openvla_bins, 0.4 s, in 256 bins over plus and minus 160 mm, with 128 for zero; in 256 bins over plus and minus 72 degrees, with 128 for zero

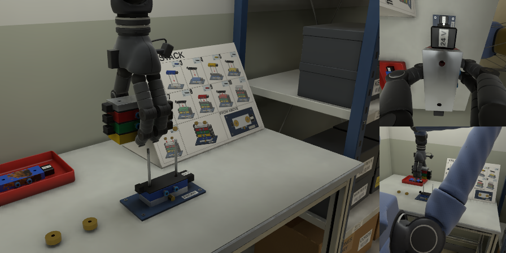R -100 3 682, -1 93 36, 63 28 -72, 47, tips 0 -34 176, 15 35 178, -15 35 178. Base. Camera 427, 0 -93 -36

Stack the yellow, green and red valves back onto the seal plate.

159 129 155 128 128 128 53 128 128 128 128 128 128 128 128 128 128 128 128
